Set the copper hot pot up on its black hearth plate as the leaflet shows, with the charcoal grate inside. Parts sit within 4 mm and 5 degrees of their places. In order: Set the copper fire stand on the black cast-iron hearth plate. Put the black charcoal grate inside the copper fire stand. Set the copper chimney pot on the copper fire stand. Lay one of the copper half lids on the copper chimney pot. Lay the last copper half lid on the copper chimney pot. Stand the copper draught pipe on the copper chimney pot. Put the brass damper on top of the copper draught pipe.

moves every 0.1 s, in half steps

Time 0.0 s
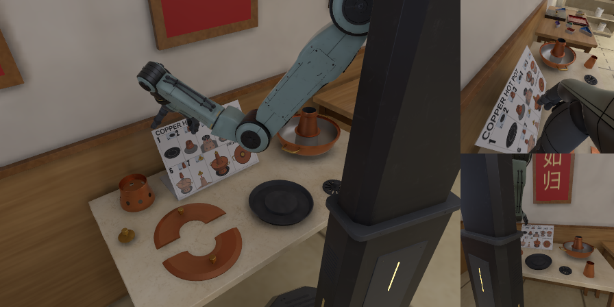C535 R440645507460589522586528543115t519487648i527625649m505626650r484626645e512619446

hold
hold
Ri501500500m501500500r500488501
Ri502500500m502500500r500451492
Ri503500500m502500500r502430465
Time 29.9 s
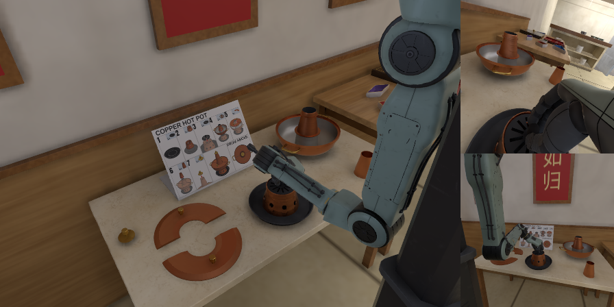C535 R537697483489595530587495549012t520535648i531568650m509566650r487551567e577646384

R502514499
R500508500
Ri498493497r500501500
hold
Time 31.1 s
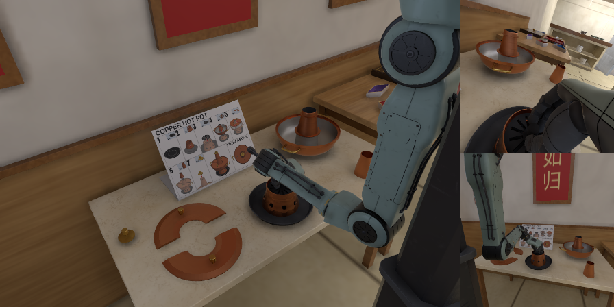C535 R537699483489595530587495549018t520533648i531570650m508569650r487551567e577646384

Rt500493500i500513499m500514499r500498506
Ri500512500m500514500
Rt500498500i500507500m500508500r500499507
Rt500501500r500499507
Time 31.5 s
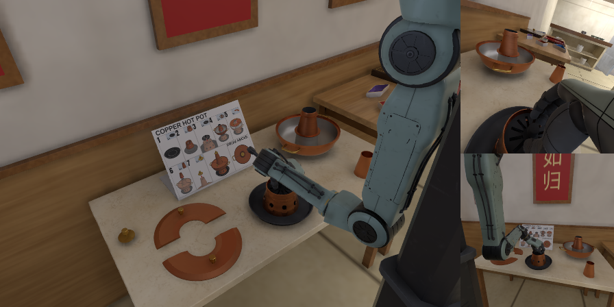C535 R537699483489595530587495549036t520527648i531582649m509582650r487549575e577646384

Rt500503500
hold
Rr500500501
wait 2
R500476500t500496500i500505500m500505500
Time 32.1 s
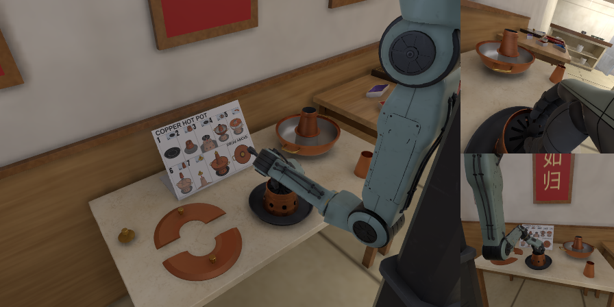C535 R537699483489595530587495549034t520529648i531582649m509582650r487548579e577646384

R503450505t500492500i500508500m500508500
R512440528500498500500t500489500i500511500m500511500
R523440554500496500500t500489500i500511500m500511500
R532442574501492502500t500489500i500511500m500511500
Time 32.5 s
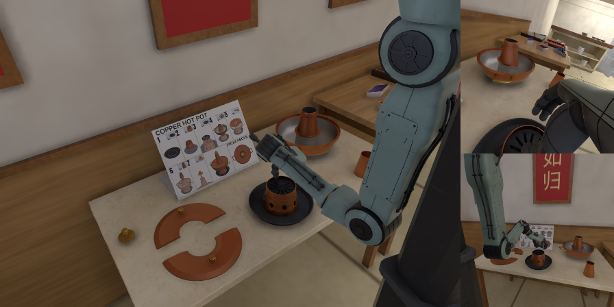C535 R540687489488595530586495550056t520519648i531594650m509594650r487548579e575646386

R539450583503488503500t500489500i500511500m500511500
R539456585503486503500t500489500i500511500m500511500
R540458587505484503500t500489500i500511500m500511500
R542462588505486503500t500492500
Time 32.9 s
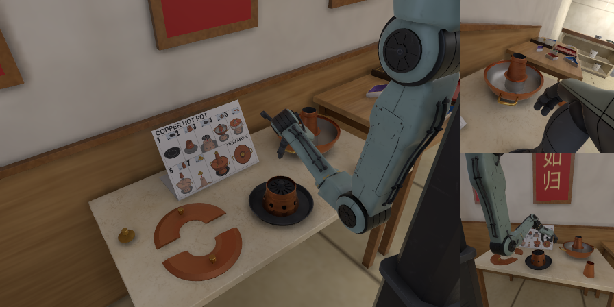C535 R548676508482594529581497559084t519505648i531608650m509608650r487548579e572645394

R542466588503486503500
R541468591503486503500
R541472592505486503500
R541474592505486505500
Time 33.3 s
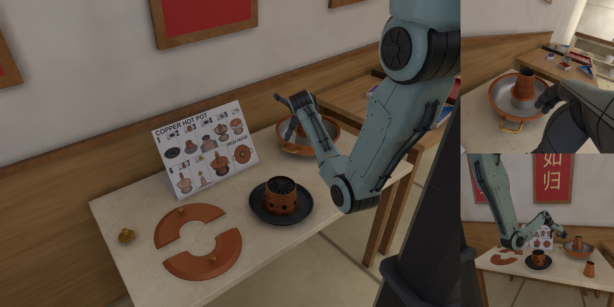C535 R557669528476593528573498568092t519500648i531612650m509612650r487548579e571643408

R541476592503486505500
R541478592503484503500
R544480596503484503500
R544484596503486505500
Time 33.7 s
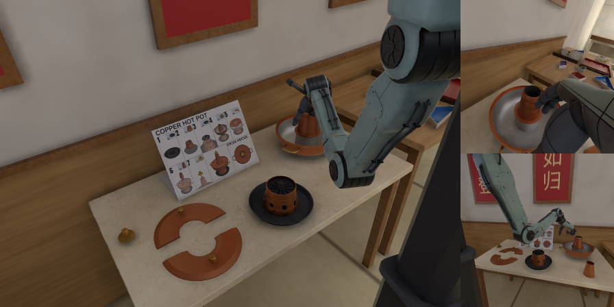C535 R567664549469592526565500576092t519500648i531612650m509612650r487548579e574637425

R542488594503488505500
R542494594503490503500
R539500593502494501500
R535508586
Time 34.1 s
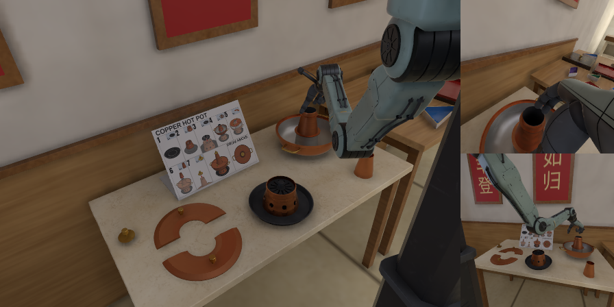C535 R576663570465590524558501581092t519500648i531612650m509612650r487548579e579626444

R532516574
R522526550
R511532526
R503524510
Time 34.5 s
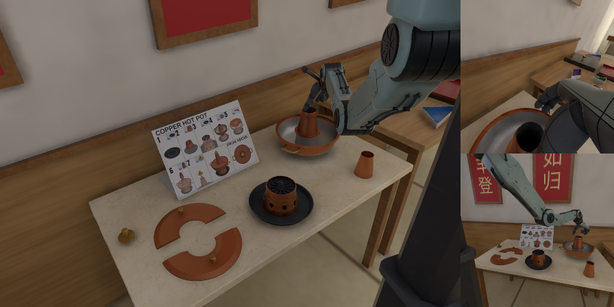C535 R582668582465590524558501581092t519501648i531612650m509612650r487548579e582617455

hold
hold
hold
hold
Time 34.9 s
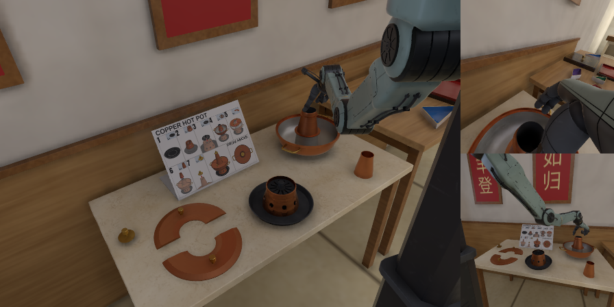C535 R581669582465590525558500581092t519501648i531612650m509612650r487548579e582616455

R498518501
R501534502
R500544500
R500544500
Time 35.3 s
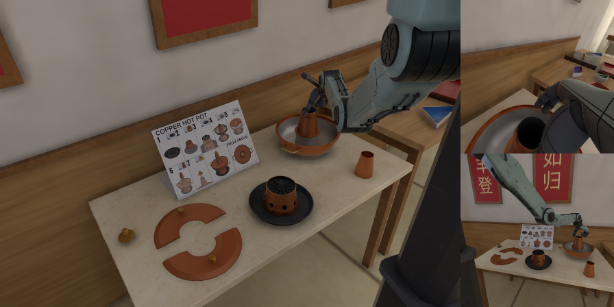C535 R581675582465590525558500581092t519501648i531612650m509612650r487548579e582616456

R500542500
R500534500
R499526498
R499520498
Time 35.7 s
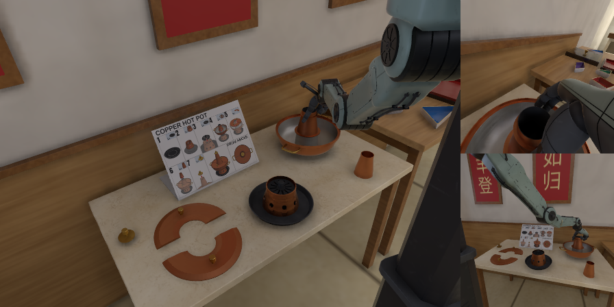C535 R581683582465590525558500581092t519501648i531612650m509612650r487548579e582614457

R500512500
hold
hold
Rt500503500i500497500m500498500
Rt500507500i500493500m500495500
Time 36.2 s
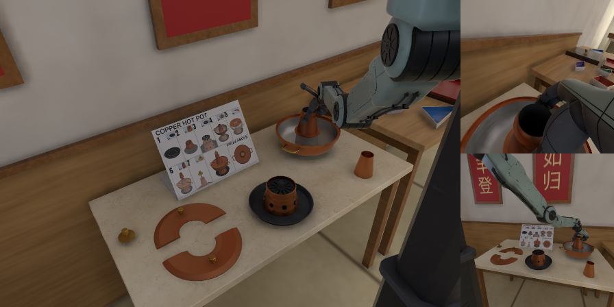C535 R581685582465590525559500581091t519501648i531611650m509611650r487548579e582614458

hold
Rt500506500i500494500m500495500
Rt500506500i500494500m500495500
Rt500505500i500494500m500495500
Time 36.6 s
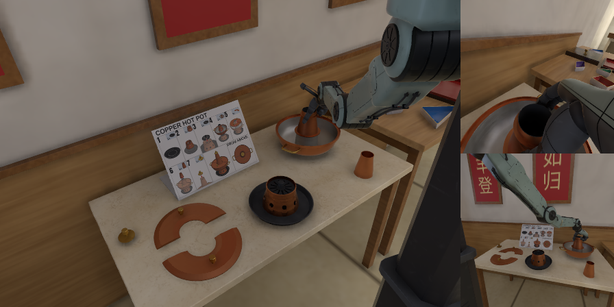C535 R581685582465590525559500581075t520509648i531602650m509605650r487548579e582614458

Rt500505500i500494500m500495500
Rt500505500i500494500m500495500
Rt500505500i500500501m500495500
Rt500499500i500501500m500495500
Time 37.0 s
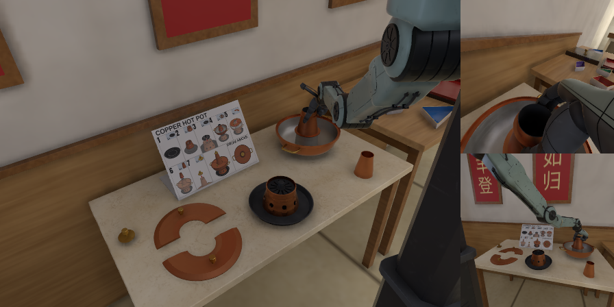C535 R581685582465590525559500581066t519513648i531599650m509599650r487548579e582613458

Rt500500501i500499500m499500500
Rt501513499i499492499m499494499r500501499
Rt502528496i499485499m499487497r500500497
Rt503538492i498481498m500482496r500500496
Ri498481498
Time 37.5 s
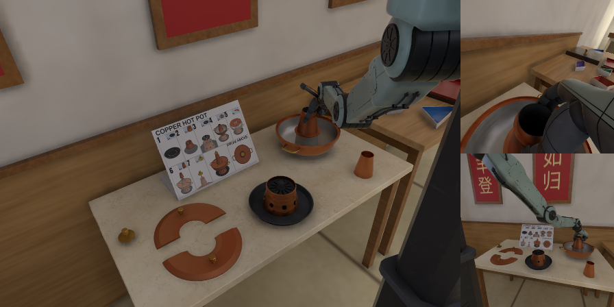C535 R581685582465590525558501581062t519516649i531597650m508597650r487548576e582613458

R500496500t503538491i498480497m500480495r500500497
R500492500r500500497
R500484500502500499500r500500497
R499474496r500501497
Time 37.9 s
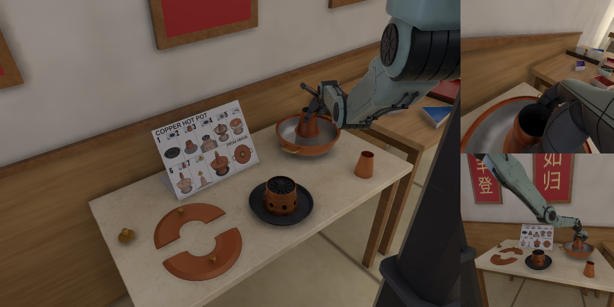C535 R581684582465591524558501581062t518516649i531597650m508597650r487548572e582614457

R495462489r500501497
R490450478
R488438464r500501497
R483440451
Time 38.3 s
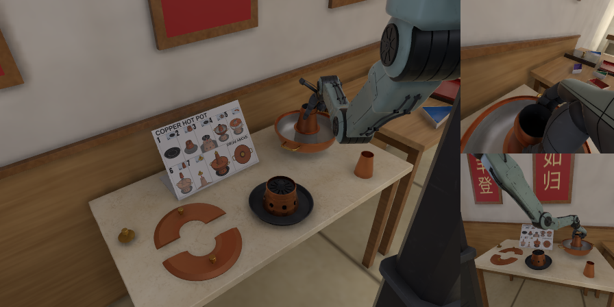C535 R579676576465590525559500581062t517516649i531597650m508597650r487550569e580621450

R477444444
R473448437501504502500t506537491r500502499
R469446430501506502500
R465446422500508500500
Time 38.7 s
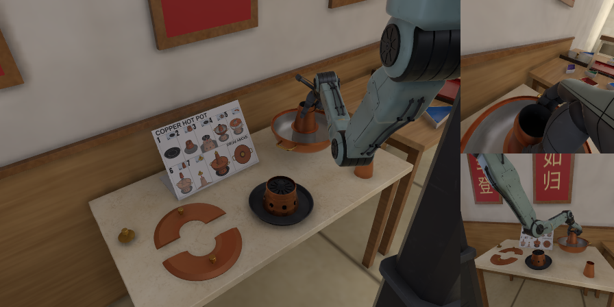C535 R573666562466590527562500579062t518516648i531597650m508597650r487552567e577631437

R461448415500510500500
R461448409500510500500
R461450407498510501500
R459454408499510502500
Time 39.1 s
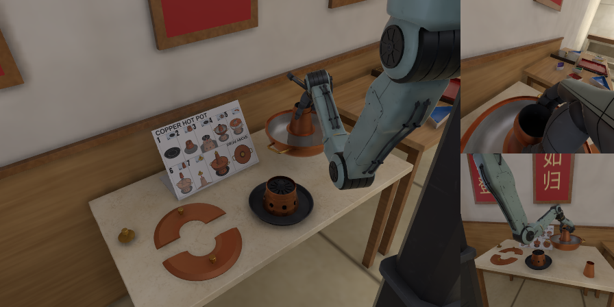C535 R564658542469590529568500573062t518516648i530597650m508596650r487552567e573638422

R458456406501510502500
R458458404500510500500
R458460404498510501500
R458464404498510501500
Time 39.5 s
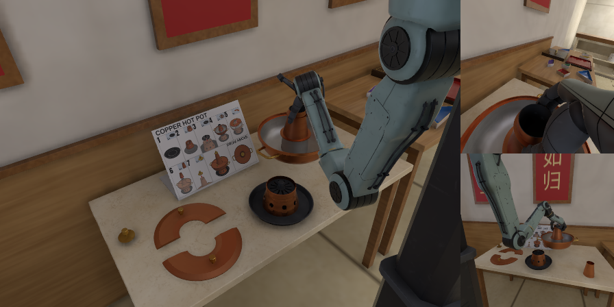C535 R554651521472590532574500567062t518516648i530597650m508596650r487552567e571643408

R460468403498510501500
R459472401498510501500
R457476402498510501500
R458482404498508501500
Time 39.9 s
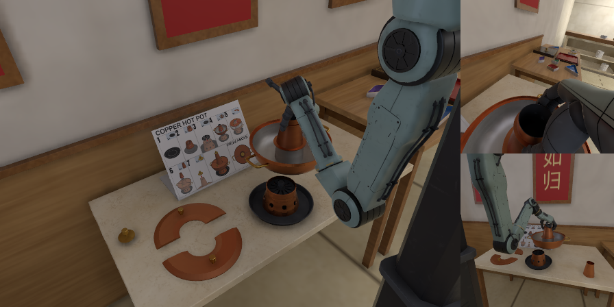C535 R545647500475591534580500560062t519516648i530597650m508596650r487552567e570645397

R462488411498506501500
R467496422498504501500
R475506436
R481514453
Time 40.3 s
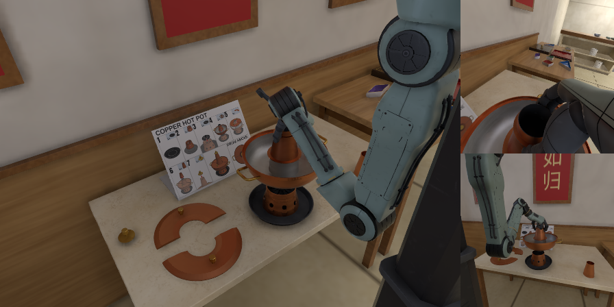C535 R538648485476591534581500558062t519516648i530597650m508596650r487552567e573646388

R491516473501500502500
R497514488
R499504496500500500500
hold
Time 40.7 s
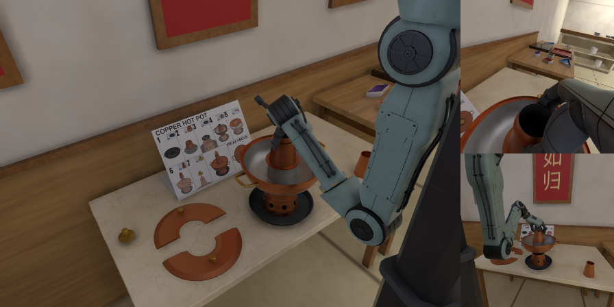C535 R537652483476591534582500558062t519516648i530597650m508596650r487552567e576646385

R501490498t506538492i499480497m500482496
hold
hold
hold
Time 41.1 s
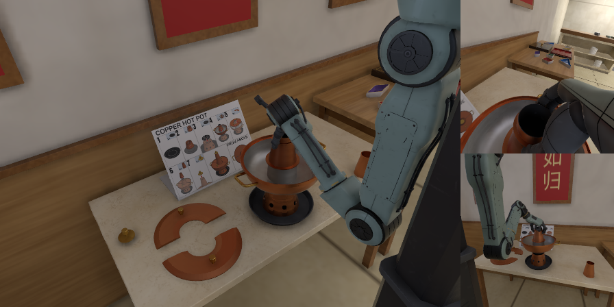C535 R537652483476591534581500558062t519516649i531597650m508596650r487552567e576646385

R503490497
hold
R501490496
hold
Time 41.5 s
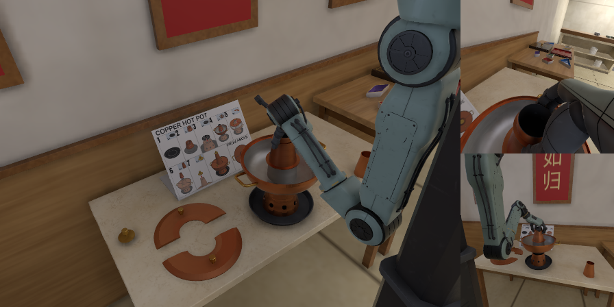C535 R537652482476591534581500558062t519516649i531597650m508596650r487552567e576646385

hold
R501502498500498500500
R501516498498496501500
R501522498
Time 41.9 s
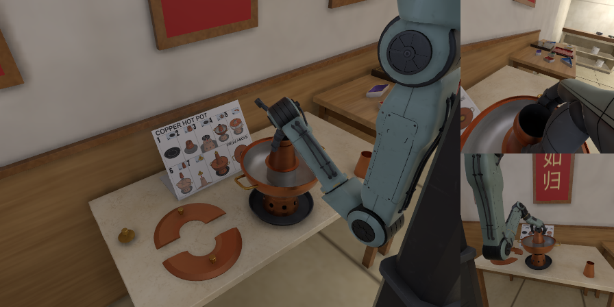C535 R537655482475591532580501559062t519516649i531597650m508596650r487552567e576646384

R501520498
R501516498
R501512498
R501508498
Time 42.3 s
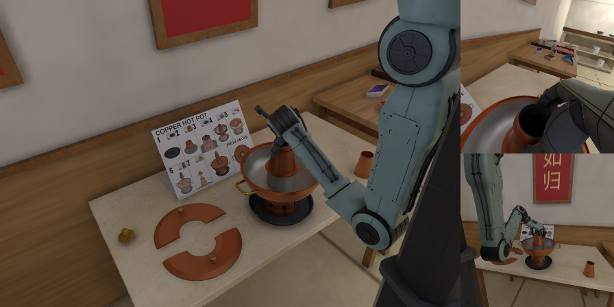C535 R537661483475591532580501559062t520516649i531597650m508596650r487552567e578646382

R501506498
R501508496
R501508496
hold
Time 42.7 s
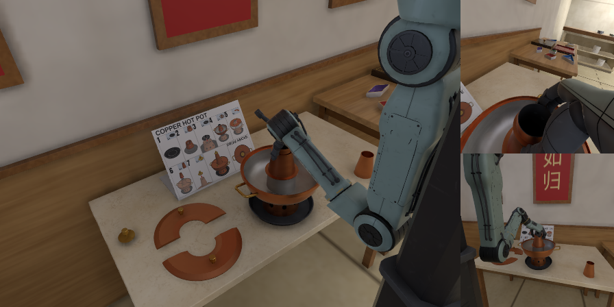C535 R537663483475591533580501559062t520516649i531597650m508596650r487552567e579646381

hold
hold
R501492498
hold
hold
hold
Rt503538491
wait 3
Rt503536493i498481498m499483496
R501498498500500500500t501518498i499491499m500492498
Rt501500500i501500500m501500500
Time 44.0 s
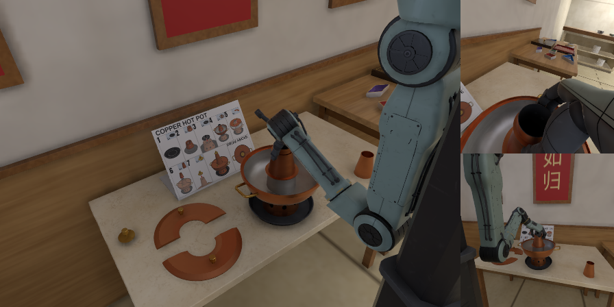C535 R537663483475591532581501559062t519515649i531597650m508596650r487552567e579646381

R501498498t500499500i500501500m500501500
hold
Rt500501500i499500500m500501500
Rt500499500i500501500m500501500
Rt500496500i500505500m500505500r500499501
Rt500491500i500509500m500508500r500498506
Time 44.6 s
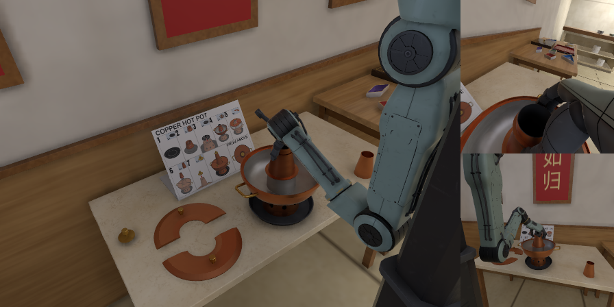C535 R537663482475591532580501559069t519512649i531601650m508599650r487552567e579646381

Rt500491500i500511500m500510500r500497508
Rt500492500i500509500m500509500r500497508
Rt500496500i500503500m500505500r500499506
Rm500501500r500500504
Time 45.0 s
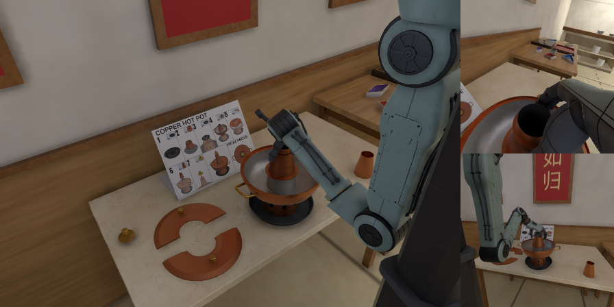C535 R537663482475591532580501559091t519502649i531612650m508611650r487548577e579646381

Ri500498500
Rt500501500
Rr500500501
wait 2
R500500500
hold
R499502502
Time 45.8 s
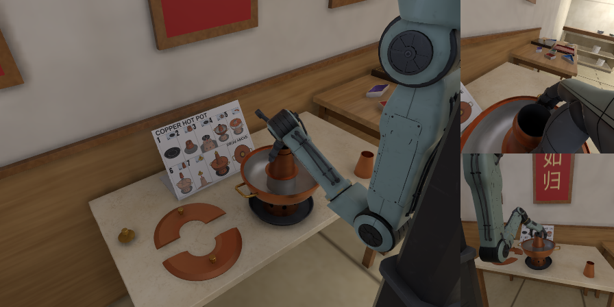C535 R537663482475591532580501559089t519502649i531611650m508610650r487548580e579646381

hold
hold
R500496500
R500476500
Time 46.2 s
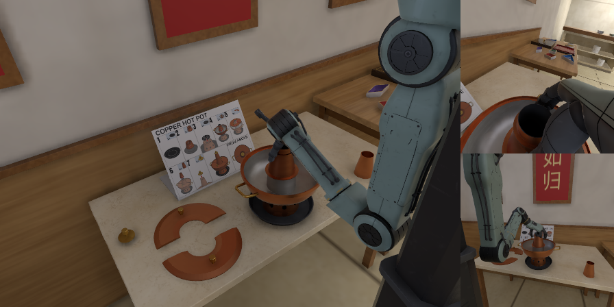C535 R537663482475591532581501559089t519502649i531611650m508610650r487548580e579646381

R499454498t500502500i500499500m500498500
R495434495500498500500t500505500i500495500m500495500
R484424488499494498500t500508500i500492500m500492500
R465436470497484495500t500510500i500490500m500490500
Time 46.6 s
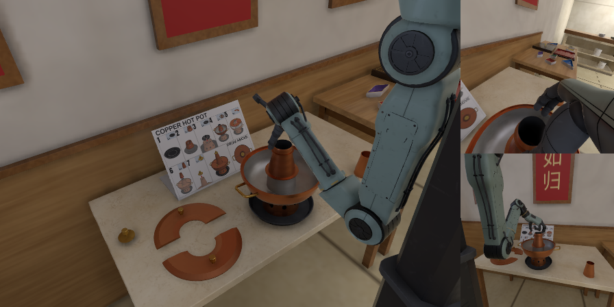C535 R535648480475591532578500562077t519508649i531604650m508604650r487549580e575646386

R450456453496474493500t500511500i500489500m500489500
R450480451495468491500t500511500i500489500m500489500
R455496456493466489500t500510500i500489500m500489500
R461504461493464489500t500509500i500489500m500489500
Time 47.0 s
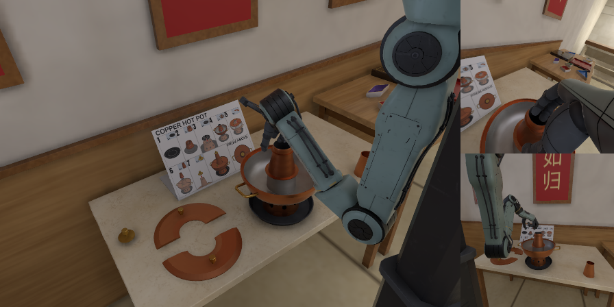C535 R524644470475594522561497579050t519521649i531590650m508589650r487549580e574646386

R463510464495464491500t500509500i500495500m500495500
R466514466495464491500t500502500i500495500m500496500
R465516464497464490500t500503500
R465518464499464490500t500502499m500498499
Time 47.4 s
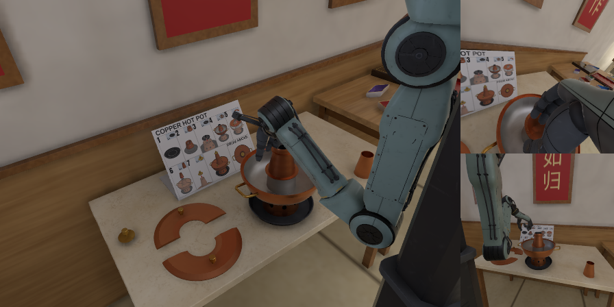C535 R516648461479597514537495593038t520527649i531584650m508584650r487549580e577646383

R466522466499464490500t501511498i499495499m500494498r500500497
R466524468499464490500t500501500i499500500m501500500r500499500
R466524468499466490500i500501500m500501501r500500501
R468526465499466490500m500503501
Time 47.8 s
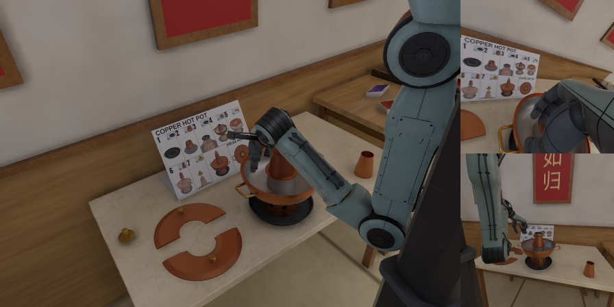C535 R509653454484598509510493599034t520529648i530583650m508583650r487548580e581646381

R468526465501464489500
R468526467504464491500
R469528469504466491500
R469530469504466491500
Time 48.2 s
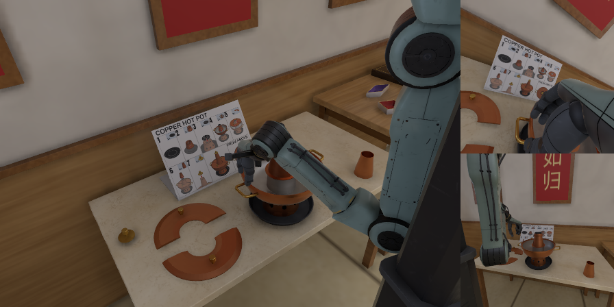C535 R502659446491599508483490598036t519528649i531583650m508584650r487548580e585646379

R468530467504464491500
R468532467504464493500
R471532468506466492500
R471532468506466492500
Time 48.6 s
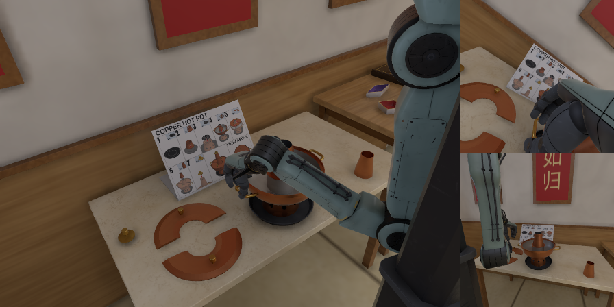C535 R496666439496599511456489589036t519528649i531583650m508584650r487548580e589645378

R471534470507464494500
R471534470509464494500
R471534470509466494500
R473536470507466496500
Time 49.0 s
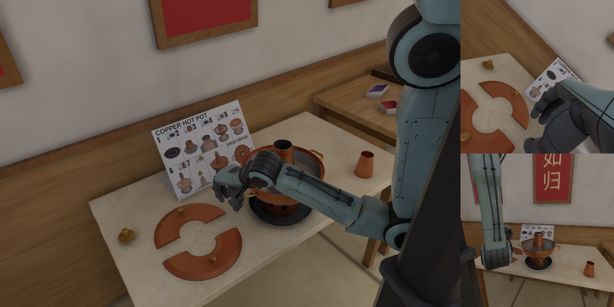C535 R489674433498599516433487573036t519528649i531583650m508584650r487548580e592645378

R474538472507464496500
R474538472509464495500
R476538471510464497500
R476538473510466499500
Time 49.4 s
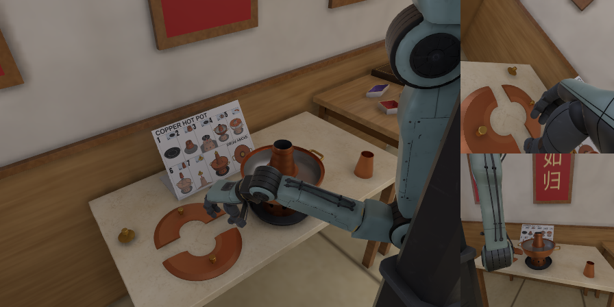C535 R483682427496597523416485551036t519528649i531583650m508584650r487548580e595644378

R477540475510466499500
R477542475510464497500
R479544477510464499500
R480548479511466501500
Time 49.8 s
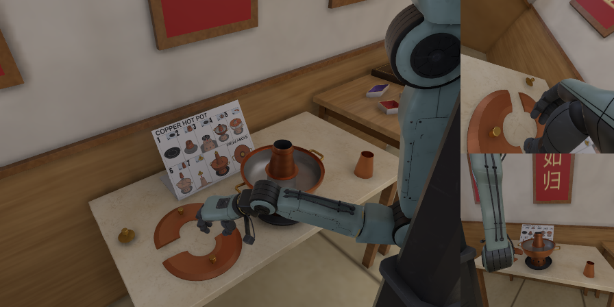C535 R478692421491595530405483525036t519528649i531583650m508584650r487548580e596644378

R482552478511466501500
R482562480509468502500
R483570484507474502500
R489564490502486501500
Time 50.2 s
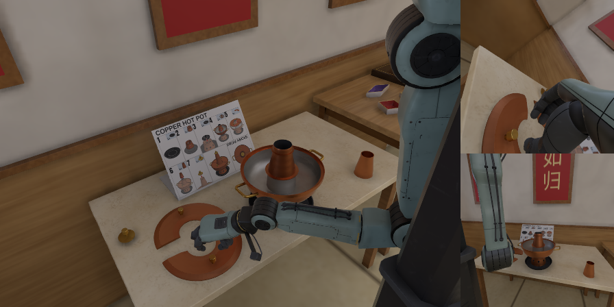C535 R474705418484593534402482503036t519528649i531583650m508584650r487548580e595644378

R495550495500494500500
R499526498
R500508500
R500500500
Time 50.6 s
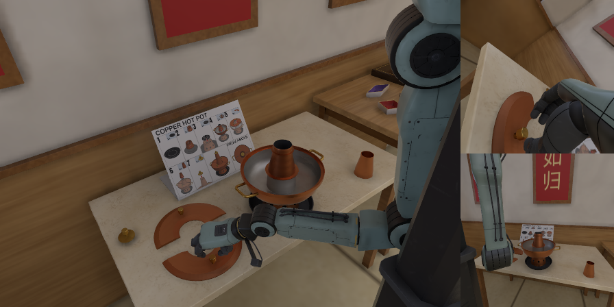C535 R473711417483593533402482502036t519528649i531583650m508584650r487548580e594644378

hold
R500502500
R498514501
R497526503
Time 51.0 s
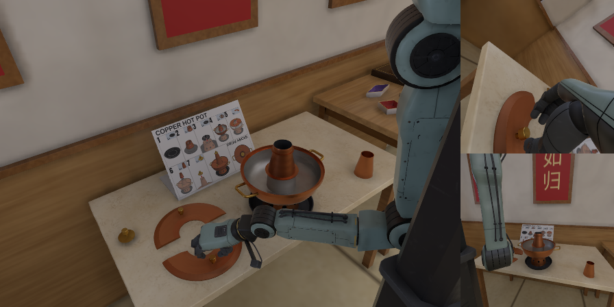C535 R473713417483593533402482502036t519528649i531583650m508584650r487548580e594645378

R499528502
R500524500
R501520498
R500516500501500502500
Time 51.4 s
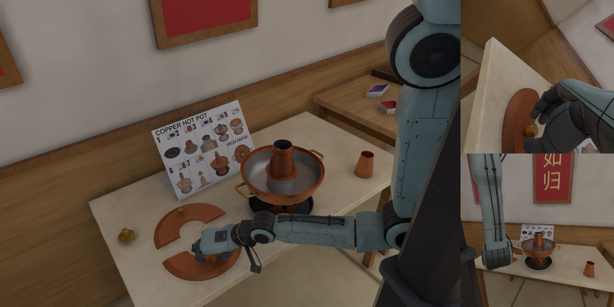C535 R473718417483593533402481502036t519528649i531583650m508584650r487548580e592645379

R500510500
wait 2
Rt500502500i500498500m500499500
Rt500506500i500495500m500495500
hold
